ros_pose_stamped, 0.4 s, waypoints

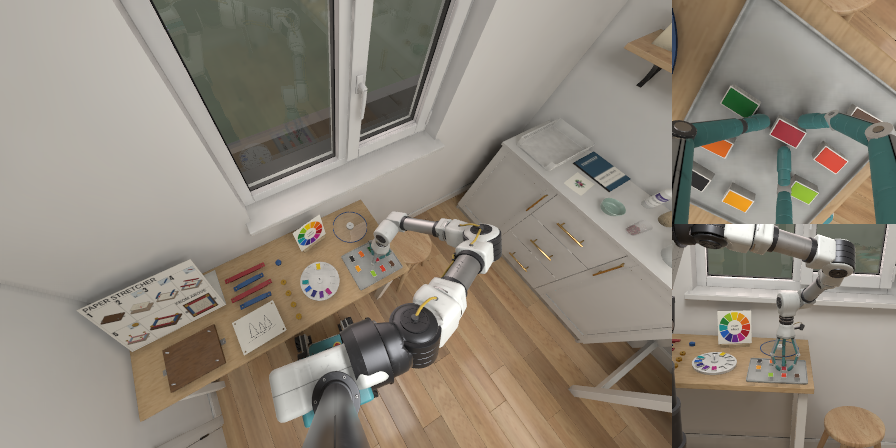R 396 -365 771, 0 0 -100, -97 -23 0, 34, tips 0 -23 199, 20 12 199, -20 12 199. Base. Camera 37 -32 1995, 44 -15 -89, -33 -94 0
pose: {position: {x: 0.3964, y: -0.3648, z: 0.7710}, orientation: {x: 0.784, y: -0.621, z: 0.000, w: 0.000}}
gripper: {position: 0.0339}
thumb: {thumb_x: 0.0000, thumb_y: -0.0235, thumb_z: 0.1989}
index: {index_x: 0.0201, index_y: 0.0119, index_z: 0.1991}
middle: {middle_x: -0.0199, middle_y: 0.0117, middle_z: 0.1991}
base: {forward: 0.0000, left: 0.0000, turn_left: 0.000}

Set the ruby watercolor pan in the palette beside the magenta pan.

pose: {position: {x: 0.3965, y: -0.3646, z: 0.7707}, orientation: {x: 0.784, y: -0.621, z: 0.000, w: 0.000}}
gripper: {position: 0.0260}
thumb: {thumb_x: 0.0000, thumb_y: -0.0195, thumb_z: 0.1989}
index: {index_x: 0.0171, index_y: 0.0099, index_z: 0.1991}
middle: {middle_x: -0.0169, middle_y: 0.0097, middle_z: 0.1991}
base: {forward: 0.0000, left: -0.0001, turn_left: 0.000}
